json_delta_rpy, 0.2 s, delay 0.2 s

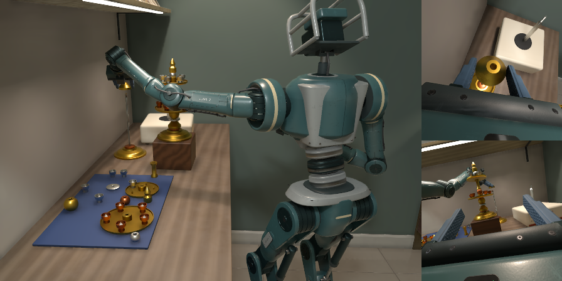R 305 74 212, 46 80 38, 87 -50 1, 110. L 579 618 325, 71 -20 -67, -27 -96 0, 55. Base. Camera -1004 775 577, 90 -32 -31, -33 -94 0

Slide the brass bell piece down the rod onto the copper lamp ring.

{"left": {"position": {"x": 0.2, "y": 0.2, "z": -0.3}, "grip": 0.39}}
